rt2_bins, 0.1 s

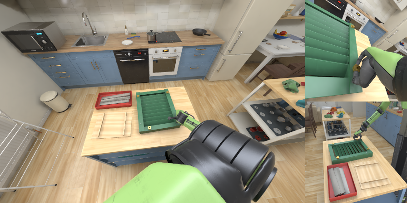R 335 -446 54, 0 0 -100, 65 -76 0, 9, tips 15 31 107, 19 65 109, 6 44 71, -10 41 64. Base. Head -35 52. Camera 111 -43 818, 51 -35 -79, -57 -82 0

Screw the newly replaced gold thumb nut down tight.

0 128 128 128 128 128 128 255 128 125 129 128 131 129 128 128 128 128 128 128 128 128 128 128 128
